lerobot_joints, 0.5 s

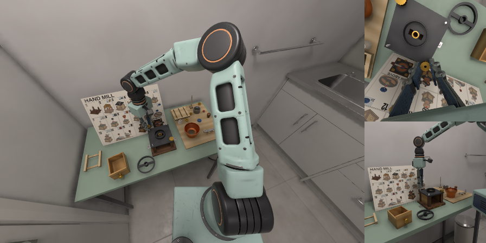R joints -3 45 53 97 -41 60 -169, 424 331 141, 0 0 -100, -86 51 0, 22. Torso joints 379. Base. Camera -3 136 690, 64 0 -77, 0 -100 0
{"j1.pos": -3.3, "j2.pos": 44.7, "j3.pos": 53.1, "j4.pos": 96.8, "j5.pos": -40.6, "j6.pos": 59.9, "j7.pos": -169.5, "grip.pos": 16, "t1.pos": 378.8, "forward.pos": 0.0, "left.pos": 0.0, "turn_left.pos": 0.0}

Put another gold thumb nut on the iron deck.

{"j1.pos": -3.7, "j2.pos": 45.4, "j3.pos": 53.0, "j4.pos": 96.9, "j5.pos": -41.4, "j6.pos": 59.0, "j7.pos": -170.1, "grip.pos": 0, "t1.pos": 378.8, "forward.pos": -0.1, "left.pos": 0.1, "turn_left.pos": 0.0}
